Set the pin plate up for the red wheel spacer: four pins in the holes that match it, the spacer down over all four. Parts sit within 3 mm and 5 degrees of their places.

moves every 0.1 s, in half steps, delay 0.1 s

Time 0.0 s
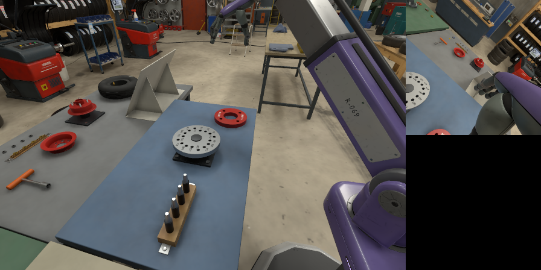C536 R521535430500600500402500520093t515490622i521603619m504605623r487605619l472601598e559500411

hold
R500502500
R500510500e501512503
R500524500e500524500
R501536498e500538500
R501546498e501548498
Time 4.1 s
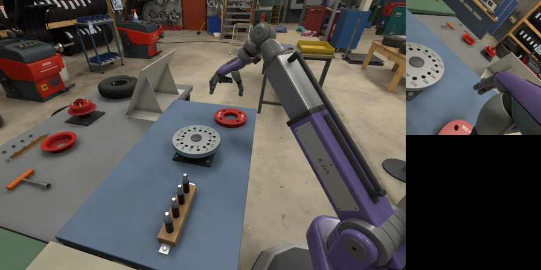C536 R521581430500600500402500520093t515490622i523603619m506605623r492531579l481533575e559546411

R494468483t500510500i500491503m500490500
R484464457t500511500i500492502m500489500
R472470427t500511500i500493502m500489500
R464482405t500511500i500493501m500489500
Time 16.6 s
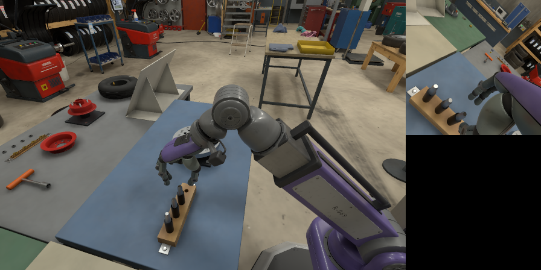C536 R483594330500600501401500516042t515519622i524576623m507576623r492531578l482532570e530560327

R501498503
hold
R502512501t500504500i500498500m500497500
R499534502t500505500i500496500m500495500
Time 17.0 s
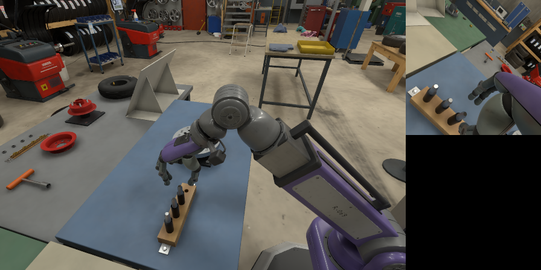C536 R483594330500600500401500516042t515519622i524576623m507576623r492531578l482532570e530560327

R499552502t500505500m500495500
R501560503t500505500i500497500m500495500
R502552501t500504500i500497500m500495500
R502538501t500505500m500495500
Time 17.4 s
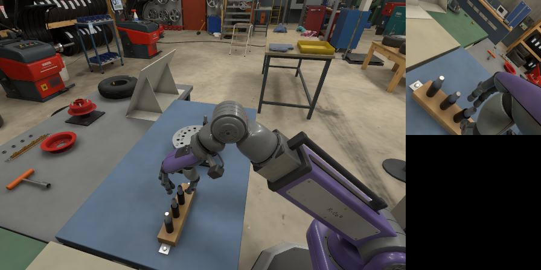C536 R483604330501600500401501516030t515525622i524572623m507569623r492531578l482532570e531568327

R500522500t499505500i500497500m500495500
Rt499505500i500497500m500495500
Rt500505500m500495500
Rt500505500i500497500m500495500
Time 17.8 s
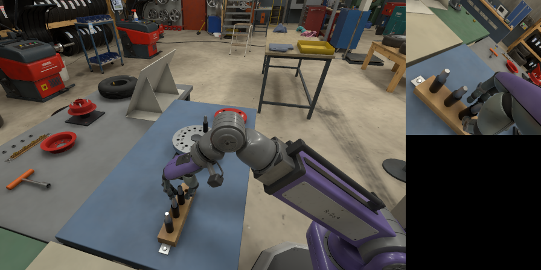C536 R483608330501600500401501516021t515531622i524568623m507564623r492531578l482532570e531573327

Rt500500499i500497500m500495500
Rt500500499i500497500m500500499
Ri500497500m500500499
Ri500497500
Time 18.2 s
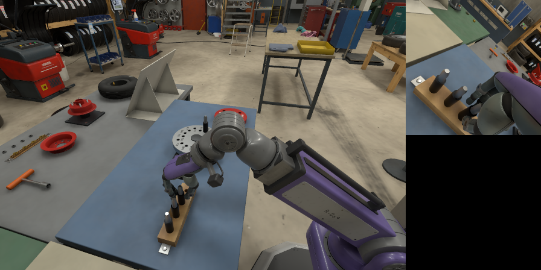C536 R483608330500600500401500516017t515531622i524565623m507561623r492531578l482532570e531573327

Ri500497500
Ri500497500
Ri500497499
Ri500496499
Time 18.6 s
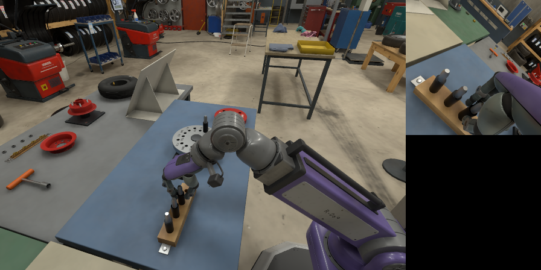C536 R483608330500600500401500516015t515531622i524561623m507562623r492531578l482532570e531573327

hold
Ri500503501
Rt501506498m500498499r500500499l501500499
Rt501507498i499502500m499497499r500499496l501499497
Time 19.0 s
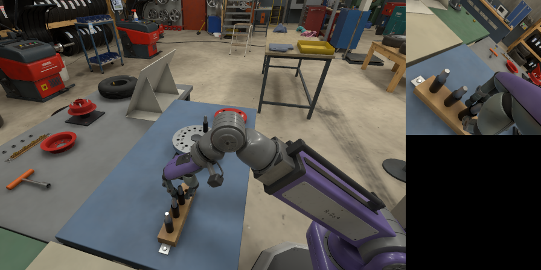C536 R483608330500600500401500516015t515531622i524561622m507562623r492531578l482532570e531573327

Rt500505499l502499496
Rm500496499r500499496l501499496
Ri500499500r500499496l501500497
R501498503r500499496l501500497
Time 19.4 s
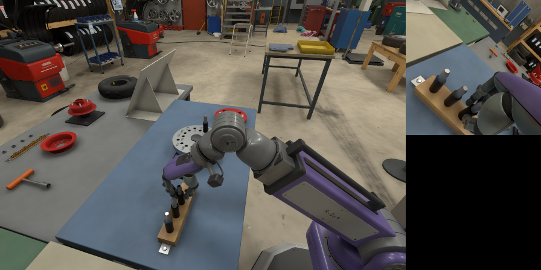C536 R483608330500600500401500516014t515533622i523562622m506562623r492530575l483531566e531573327

Rt500504499r500499496
Rt500505499i500499500
Ri500498500m499496499r500500497l501500499
R501500503t500507498m499495498r500500497l501500498
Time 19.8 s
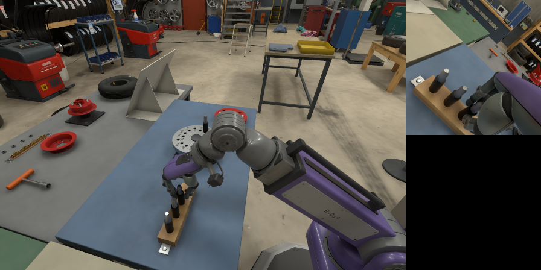C536 R483608330500600500401500516014t515533622i524561623m507561623r492529571l483531563e531573327

Rr500500497
R501498503t500508498i499497500m500494498r500500497l501500498
R502486501r499500497
R502474501
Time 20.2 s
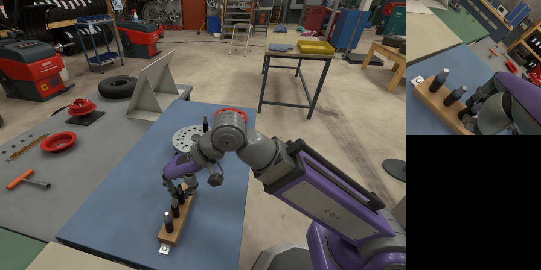C536 R483608331500600500401500516012t515533622i523561623m506561623r492529568l483531560e531573327

R500458504
R501448513t499508497r500500497
R501440541t499509497
R500442573t500510496i500497499m500494497r500500497l500500499
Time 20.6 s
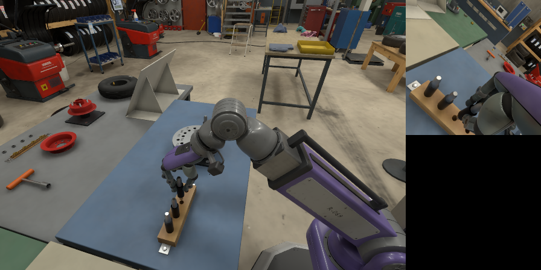C536 R483600332500600500401500516012t515533622i523561622m506561623r492529567l483531559e531567328

R499448603t500511496i500496499m500493497r500500497l500500499
R499458613r500500497l500500499
R499466620l501500499
R498472621
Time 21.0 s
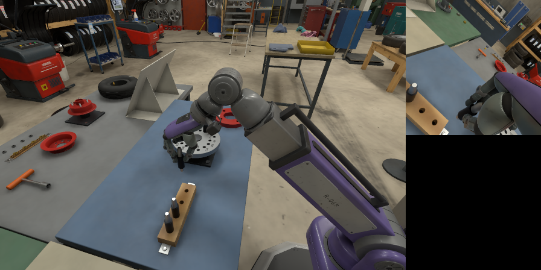C536 R483591351501600499401501516012t515534622i524560622m506561623r492529565l483531558e529558342

R499478624
R501482625
R501490625
R499496624
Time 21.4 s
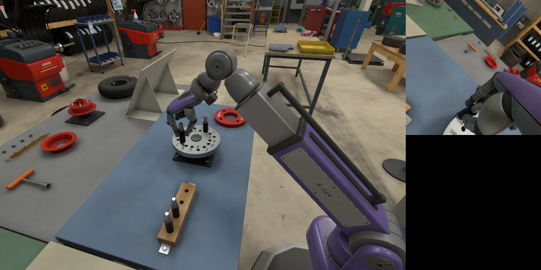C536 R483587372501600499401501516012t515534622i524560622m507561623r492529564l483531557e527553362

R498508615
R499518603
R500528571
R501528537
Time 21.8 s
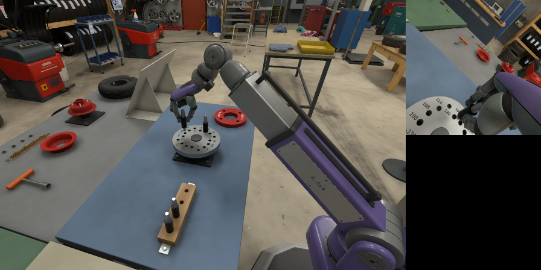C536 R482589394501600499401501516012t515534622i524560622m507561623r492529564l483531557e526553381

R502518511
R502506501
hold
hold
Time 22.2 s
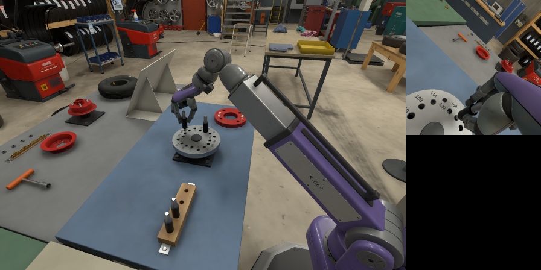C536 R482593399500600500401501516012t515534622i524560622m507561623r492529564l483531557e526556385

hold
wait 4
R501500498
R501504498501500503500
R500508500503500503500
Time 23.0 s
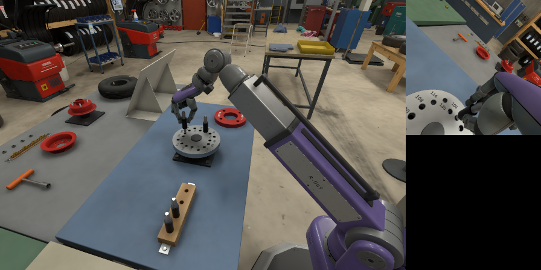C536 R482593399500600500401500516012t515534622i524560622m507561623r492529564l483531557e526556385

R502510501
R502510501
R502510501
R502510501
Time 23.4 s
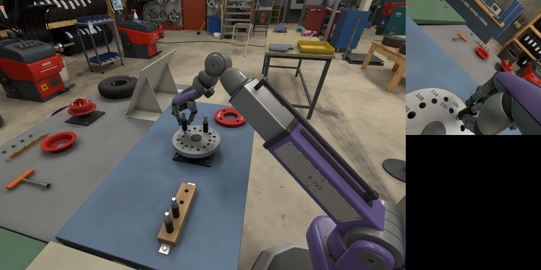C536 R482595399499600501401499516012t515534622i524560622m507561623r492529564l483531557e527559384

R500510500
R501510498
R501512498
R502508501
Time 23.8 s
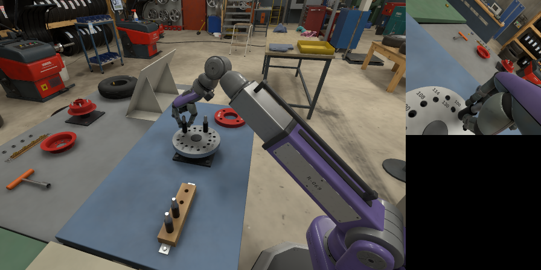C536 R482597399499600501401499516012t515534622i524560622m507561623r492529564l483531557e527561384

R502504501
hold
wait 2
R500500500t500505499i499498500m500496499
Rt499500500i500499500m500501500r500500501
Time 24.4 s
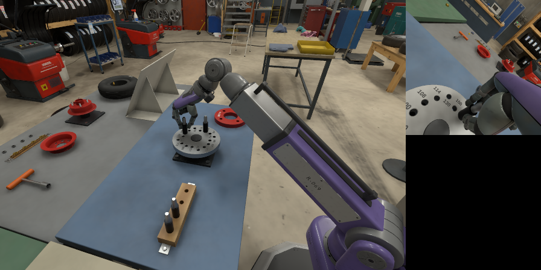C536 R482599399499600501401499516012t515534622i524560622m507561623r492529564l483531557e527562384

Rt500499500i500501500r500499500
Rr500500499
R502492501t500500499i500502500m500501500r500500499
R503478499t500499500i500502500m500502500
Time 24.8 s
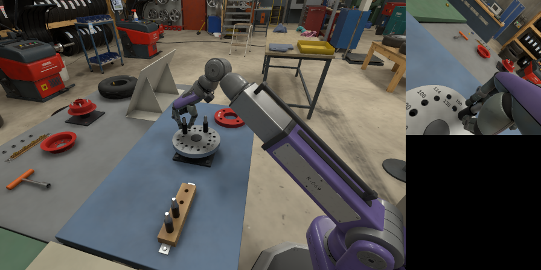C536 R482599399499600501401499516015t515532622i524561623m507562623r493528565l483531557e527562384

R501462492t500495500i500506500m500506500r500500501l500500501
R501452481t500492500i500509500m500509500r499500504l500500506
R500452451t500489500i500512500m500510500r499501509l500499507
R499458420t500491500i500510500m500508500r499501506l500501508
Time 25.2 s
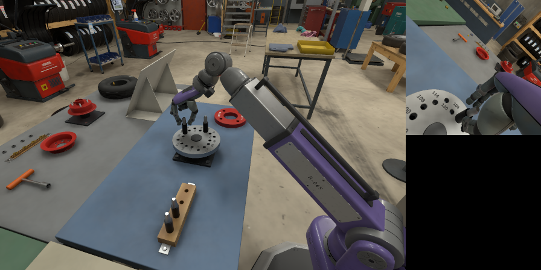C536 R482594398499600501401499516021t515529622i524565623m507566623r493528565l483531557e527557383

R499468397r499501504
R498478388498500499500i500501500r500501503l500501503
R498486383r500501503l500501502
R498490383r500501503l500501502
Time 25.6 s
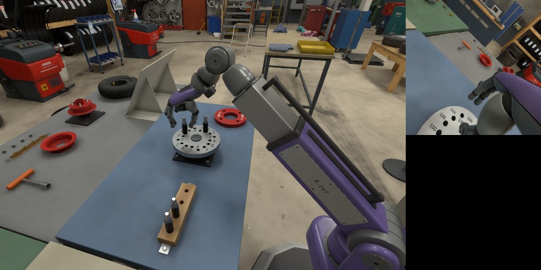C536 R482587382499600502401499516042t515520622i524576623m507576623r492530573l482531565e527552368

R500494384r500501503l500501502
R500498384l500501504
R498502383
R498506383
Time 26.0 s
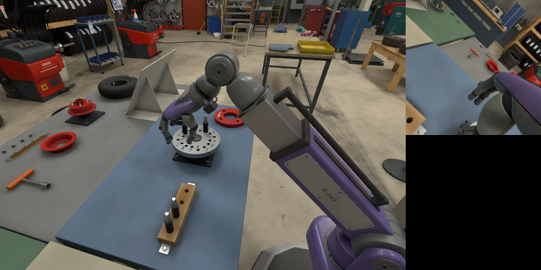C536 R481585357499600501401499517042t515519622i524576623m507576623r492531577l482532568e527552349

R497510385496498499500
R499516386
R499524397
R499532408
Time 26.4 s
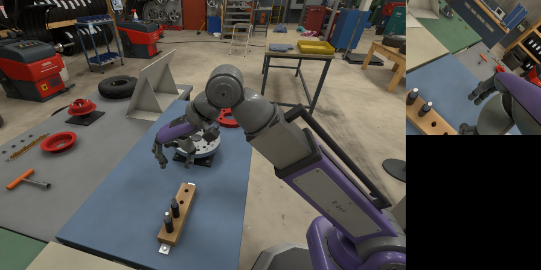C536 R481587337500600501401500516042t515519622i524576623m507576623r492531578l482532570e527554331

R500532440
R501528468
R501516492
R501506498
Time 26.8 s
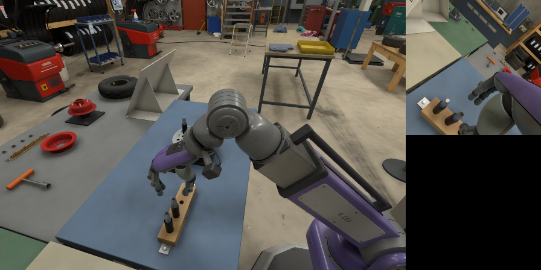C536 R481593321500600500401500516042t515519622i524576623m507576623r492531578l482532570e528559320

hold
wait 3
R501500503
R500500504
hold
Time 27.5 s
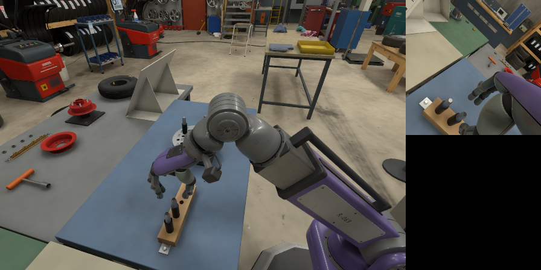C536 R481594321500600500401500516042t515519622i524576623m507576623r492531578l482532570e528560320

R501498503
hold
hold
R502522501t500504500i500496500m500495500
R502544501t500505500i500495500m500494500
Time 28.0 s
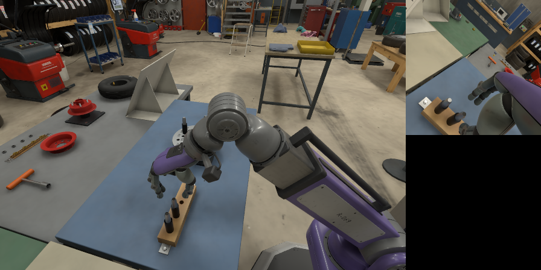C536 R480594321500600500401500516042t515519622i524575623m507576623r492531578l482532570e528560320

R502560501t500505500i500495500m500494500
R500558500t500504500i500495500m500494500
R502546501t500504500i500495500m500494500
R502530501t500504500i500495500m500494500
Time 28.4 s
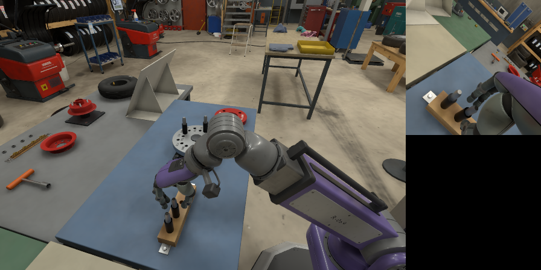C536 R480605321500600500401500516029t515525622i524569623m507568623r492531578l482532570e529569320

R502514501t500505500i500495500m500494500
Rt500505500i500495500m500494500
Rt500505500i500495499m500494499
Rt500505500i500495499m500499499
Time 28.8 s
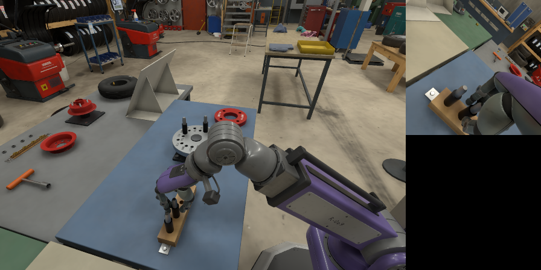C536 R481608321500600500401500516018t515529622i524563623m507561624r492531578l482532570e529573320

Rt500500499
Ri500499500
Rt500505498i499502500m500496499
Rt501510498i499500500m499494499r500499497l501500498
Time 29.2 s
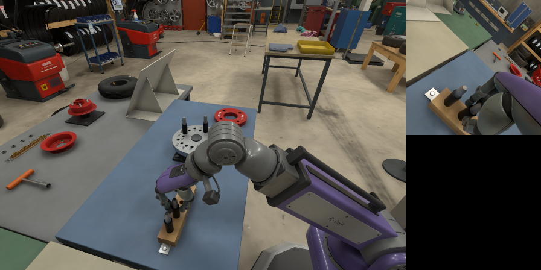C536 R481608321500600500401500516015t515530622i524560622m507561623r492531578l482532570e529573320

Rt501513497i499498499m499493498r500499496l501499496
Rt500507498m499495498r500499496l502499496
Rr500499496l501499496
Rr500499496l501499496
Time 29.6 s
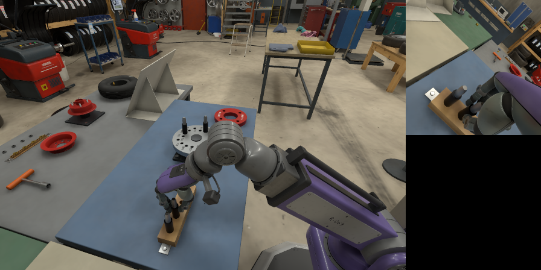C536 R481608321500600500401500516012t515533622i523561622m506560623r492530575l483531566e529573320

Ri500498500r500499496l501499496
Rr500499496l501500497
Rr500499496l501500498
hold
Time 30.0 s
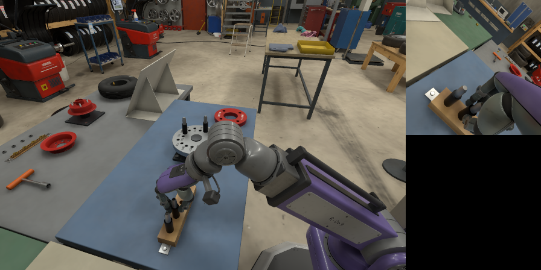C536 R481608321500600500401500516012t515533622i524561622m506560623r492529570l484531561e529573320

R501500503r500500496l500500498
R501492503
R501482503
R501464503
R502450507t499506498r499501498
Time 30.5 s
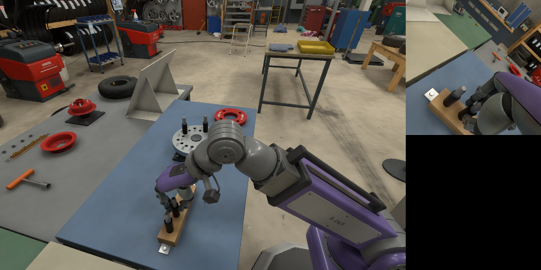C536 R481607321500600500401500516012t515533622i524561622m506560623r492529567l483530559e529572320

R502442529
R504440562t499508498i499497499m500494498r500500497
R506446595t499509497m500494497r500500497l501500499
R509454615m500493497
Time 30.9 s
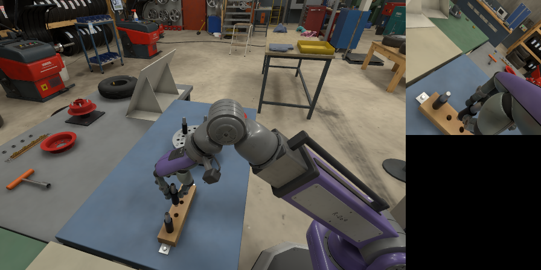C536 R481597326500600500401500516012t515533622i524560622m506560623r492529566l483531559e528563324

R511466622t500509497r500500497
R509474626
R509480626
R509486628
